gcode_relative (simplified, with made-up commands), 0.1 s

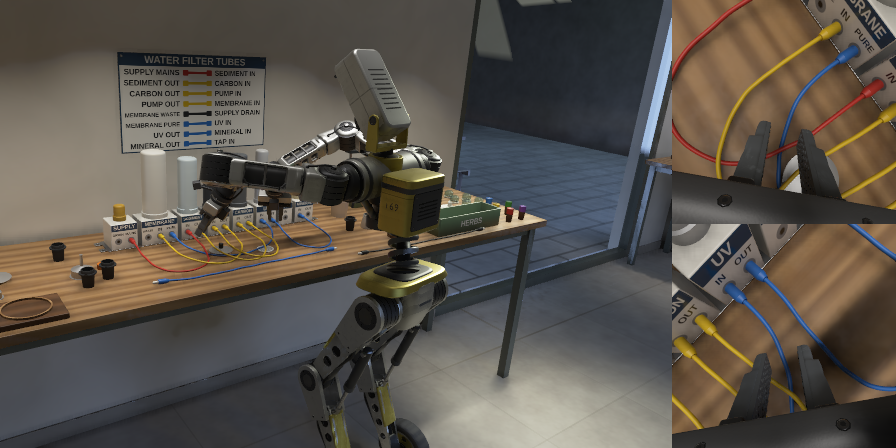R 482 29 89, 34 -35 -87, -72 -70 0, 27. L 506 321 89, 42 26 -87, 55 -84 1, 27. Base. Camera -1009 1350 727, 64 -70 -31, -72 -69 7

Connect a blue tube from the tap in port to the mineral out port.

T1 G91 G1 X-13.8 Y-3.1 Z0.5 A0.1 B0.0 C-4.0 S26.8
T2 G91 G1 X-10.4 Y13.8 Z0.3 A0.2 B0.0 C4.0 S26.8
